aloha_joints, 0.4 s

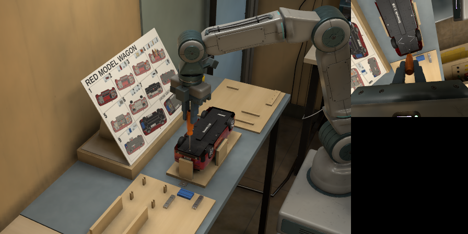R joints -35 11 -5 92 1 77 133, 454 240 224, 1 1 -100, -97 22 -1, 17. Torso joints 370. Camera -48 1219 983, 40 -72 -57, -88 -48 -2
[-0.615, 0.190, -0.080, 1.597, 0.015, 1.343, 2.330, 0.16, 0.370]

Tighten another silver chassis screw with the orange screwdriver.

[-0.527, 0.192, 0.026, 1.596, -0.005, 1.346, 1.372, 0.00, 0.370]
